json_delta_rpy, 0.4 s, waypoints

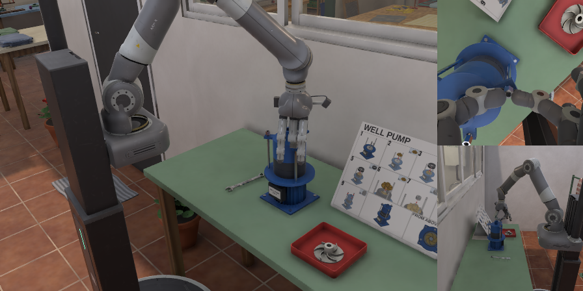R 483 -299 254, 0 0 -100, -77 -64 0, 6, tips 0 -17 157, 30 95 176, 0 12 160, -30 95 176. Camera -330 -1245 891, 44 78 -45, 85 -53 -8

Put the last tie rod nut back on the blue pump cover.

{"arm": {"position": {"x": -0.5, "y": 2.3, "z": -2.2}, "rotation": {"roll": 0.1, "pitch": -0.1, "yaw": -50.5}, "grip": 0.00, "thumb": {"thumb_x": 0.0, "thumb_y": 4.1, "thumb_z": -2.5}, "index": {"index_x": 0.0, "index_y": 0.1, "index_z": -0.1}, "middle": {"middle_x": 0.0, "middle_y": -5.3, "middle_z": -2.1}, "ring": {"ring_x": 0.0, "ring_y": 0.5, "ring_z": -0.7}}}
